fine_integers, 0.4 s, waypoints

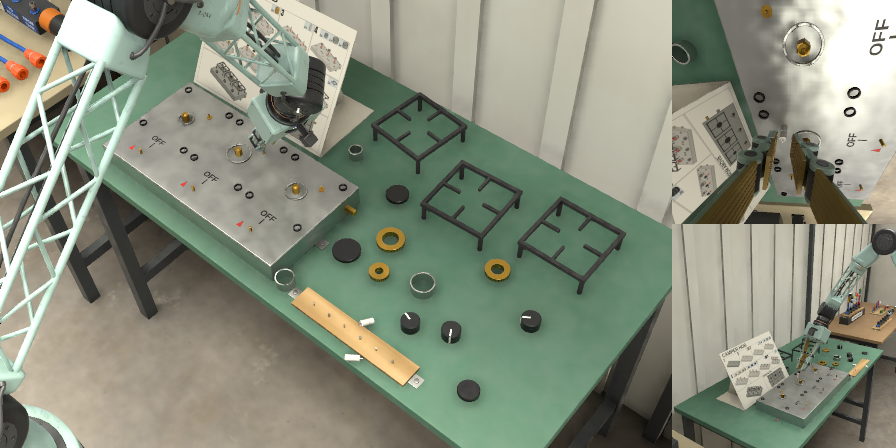R 834 241 124, 13 54 -83, -97 22 -1, 21. Camera 22 -810 1435, 43 46 -78, 67 -74 -6
83401,24101,12414,-16460,20575,4876,2142

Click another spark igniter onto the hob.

81712,19485,13146,-19563,20307,3824,2131
